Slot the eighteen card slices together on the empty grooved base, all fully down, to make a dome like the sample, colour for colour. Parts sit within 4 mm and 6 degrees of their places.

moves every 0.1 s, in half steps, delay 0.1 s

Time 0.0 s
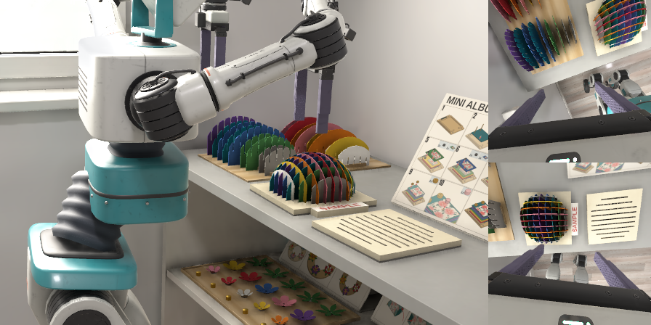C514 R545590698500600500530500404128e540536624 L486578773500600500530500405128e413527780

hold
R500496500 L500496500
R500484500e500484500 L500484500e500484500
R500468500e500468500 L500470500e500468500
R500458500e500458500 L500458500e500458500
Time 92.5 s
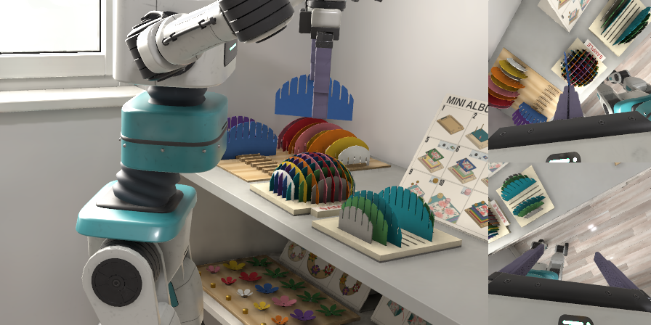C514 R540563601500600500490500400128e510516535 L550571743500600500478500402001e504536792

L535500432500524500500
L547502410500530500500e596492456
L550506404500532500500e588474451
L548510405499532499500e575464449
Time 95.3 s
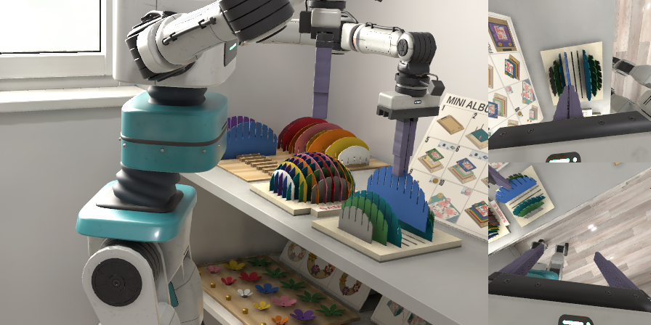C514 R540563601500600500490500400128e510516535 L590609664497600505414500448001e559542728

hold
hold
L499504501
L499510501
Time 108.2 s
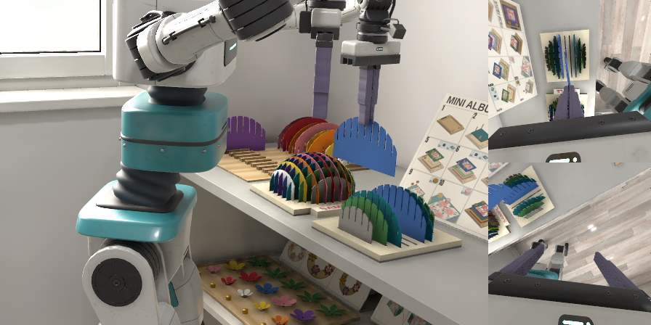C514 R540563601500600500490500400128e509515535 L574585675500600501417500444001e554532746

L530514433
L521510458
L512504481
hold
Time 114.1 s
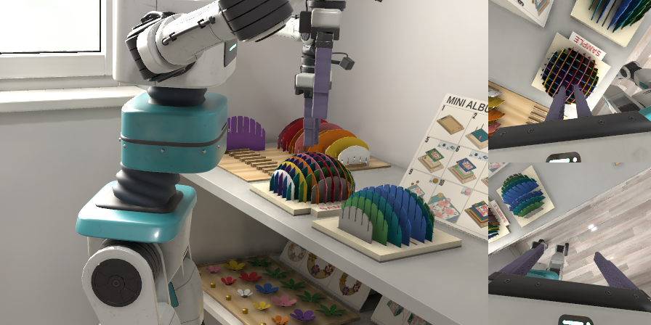C514 R540563601500600500490500400128e509515535 L547609734501600500462500408021e504540792

L457500595501472501500
L457500595501472501500
L457502595500472500500e393492491
L457502595500472500500e397496484
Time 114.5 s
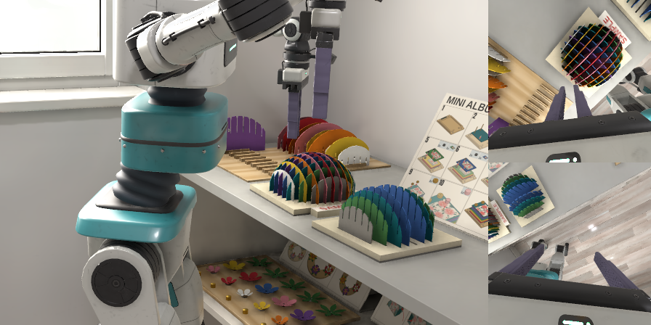C514 R540563601500600500490500400128e509515535 L538609755500600500482500402021e477537795

L457500595501472501500e413494480
L457500595501472501500e424496478
Re503504500 L457500595503472500500
L456502596503472500500e444490476
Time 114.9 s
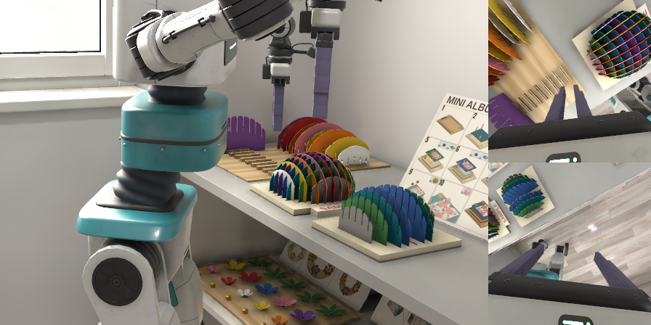C514 R540563601500600500490500400128e509515535 L528609776501600499504499400021e456536791

L457502595501472501500e455486479
L459500596501472501500e468492483
L457500598501472501500e474500486
L456500596500472500500e478502488
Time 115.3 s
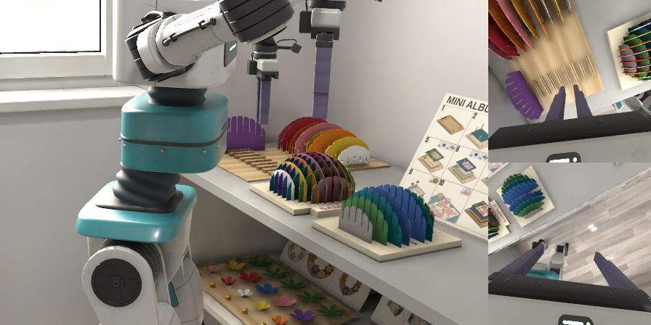C514 R540563601500600500490500400128e510516535 L519609798500600500526500403021e445534786

L456502593501472499500e488504493
L459502593503474500500
L459500593501480501500
L460500586501486501500
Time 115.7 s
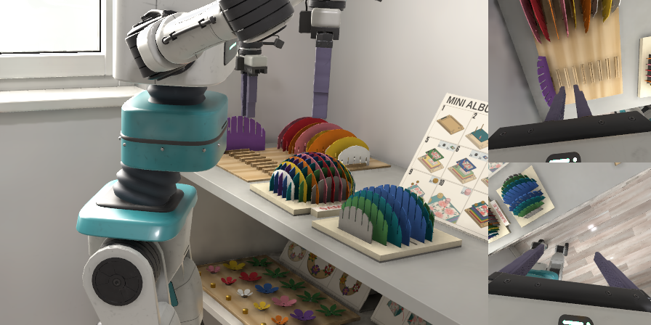C514 R540563601500600500490500400128e510515535 L509610819501600499545499411021e442535784

L470500567
L479500545503498500500
L489500524
hold
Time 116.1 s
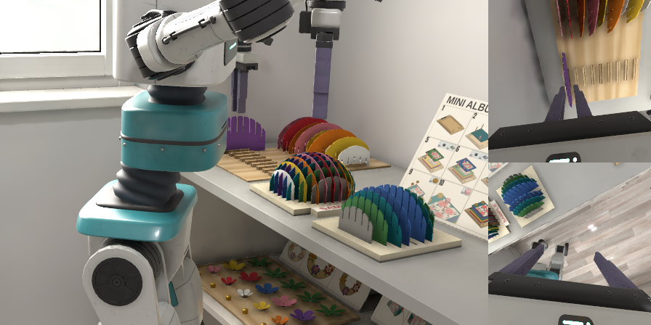C514 R540563601500600500490500400128e510515535 L503610832501600500549499413021e444535785

hold
hold
L500518500
L500534500
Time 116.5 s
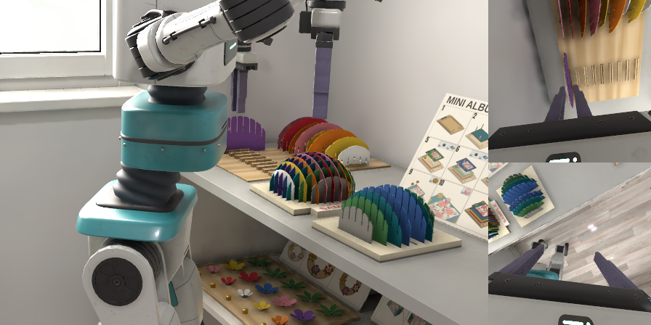C514 R540563601500600500490500400128e510515535 L503610833500600500549500413021e444535786

L503532500
L501522499e501512501
L500510500
L500502500
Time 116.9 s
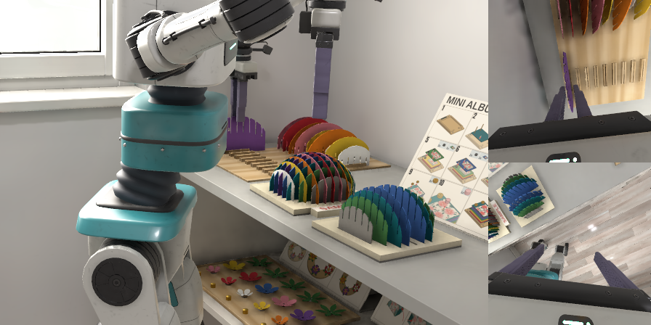C514 R540563601500600500490500400128e510516535 L503616833500600500549500413021e445537786

hold
hold
L500500500500500500479
hold
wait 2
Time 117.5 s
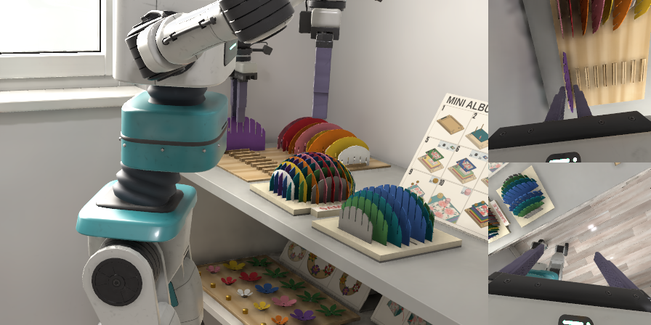C514 R540563601500600500490500400128e510516535 L503616833500600500549500413016e445537786

hold
hold
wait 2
L500470500
L500438500
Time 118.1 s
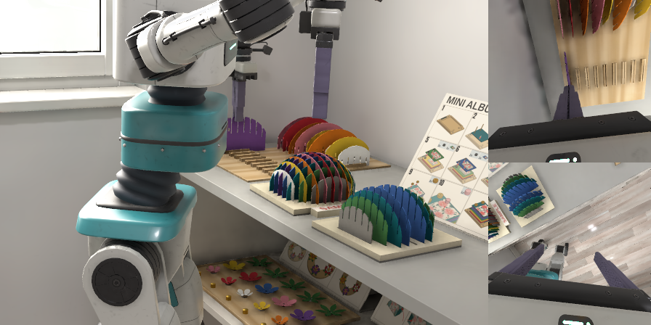C514 R540563601500600500490500400128e510516535 L503616833500600500549500413001e445537786

L499416499
L500404497
L509412480
L521430458e497490497
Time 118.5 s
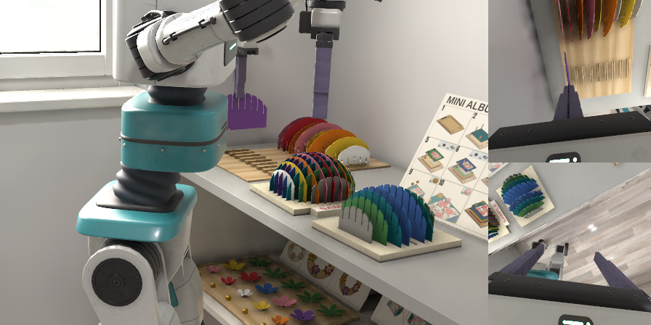C514 R540563601500600500490500400128e510516535 L503596832501600501549500413001e444532785

L533454433499504501500
L541476415499510501500
L546490405499518501500
L548496403500524500500
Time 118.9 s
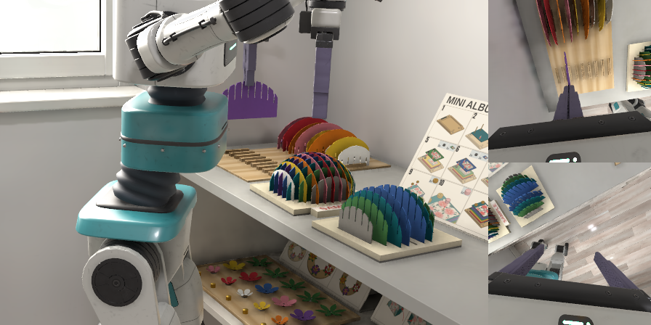C514 R540563601500600500490500400128e510516535 L511587816500600501544501410001e443530784

L548500403499528499500
L548500403497530500500e525510515
L548500403497530500500e535512520
L550500404499530499500e540504520
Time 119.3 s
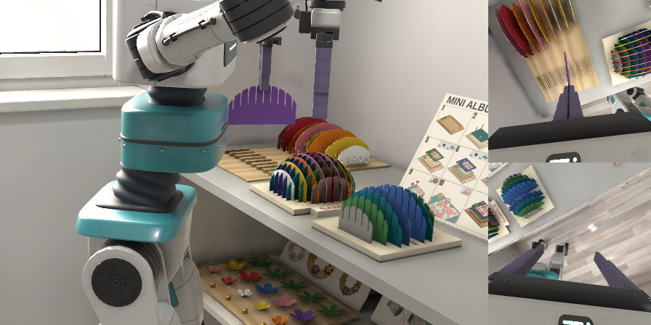C514 R540563601500600500490500400128e510516535 L521587794500600501524501403001e446530786

L547500404497530500500e552504523
L547498404497530500500e564508525
L548498403499528499500e577508524
L547500404499528499500e588512521
